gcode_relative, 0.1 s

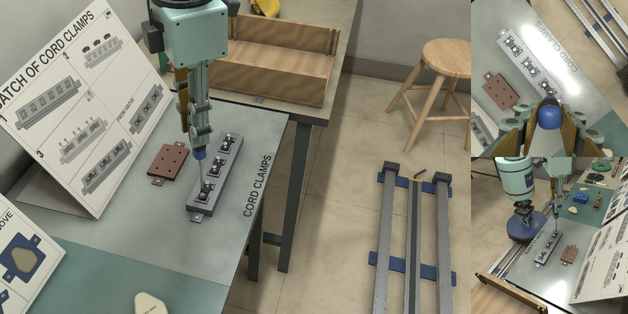R 630 -500 217, 0 0 -100, -68 73 0, 32. Camera 394 28 726, 21 -67 -71, -96 -29 0

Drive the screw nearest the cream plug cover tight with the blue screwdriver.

G91 G1 X-0.3 Y0.8 Z0.3 A0.0 B0.0 C8.9 S0.0
